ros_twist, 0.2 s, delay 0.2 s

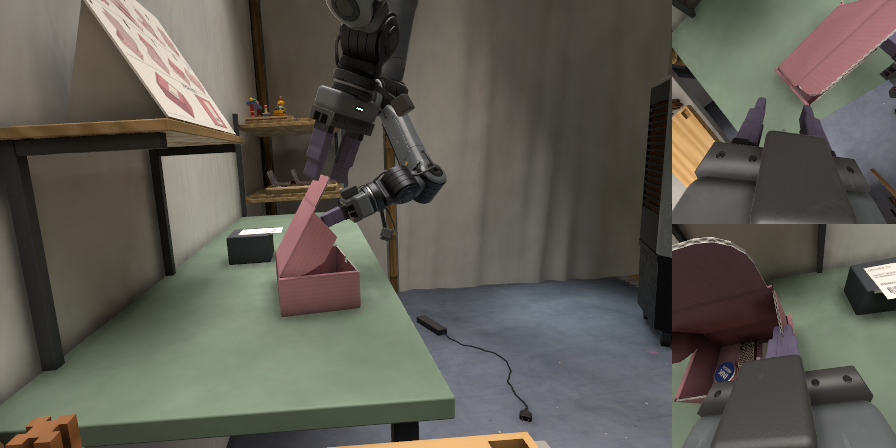R 322 -94 121, 93 1 -36, 0 -100 -2, 2. L 320 135 244, 34 -18 -92, -77 -62 -15, 50. Base. Camera 396 766 268, -13 -98 -17, -99 14 -6

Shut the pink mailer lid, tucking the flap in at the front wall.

right_twist: {linear: {x: 0.000, y: 0.000, z: 0.000}, angular: {x: 0.00, y: 0.00, z: 0.00}}
right_gripper: {position: 0.000}
left_twist: {linear: {x: 0.054, y: -0.135, z: 0.067}, angular: {x: 0.45, y: 0.56, z: -1.12}}
left_gripper: {position: 0.050}
cmd_vel: {linear: {x: 0.000, y: 0.000}, angular: {z: 0.00}}
